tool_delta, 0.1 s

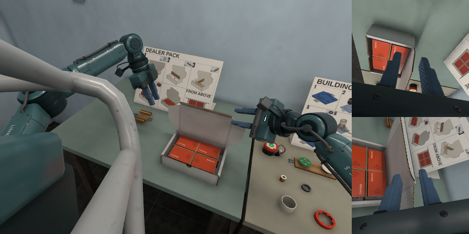R 205 361 450, -52 47 71, 29 -69 66, 28. L -69 404 597, 34 93 -13, 35 0 94, 30. Base. Camera 1387, 2 63 77, 100 -4 0

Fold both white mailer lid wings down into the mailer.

R489504489511496511500 L500500500 B500500500
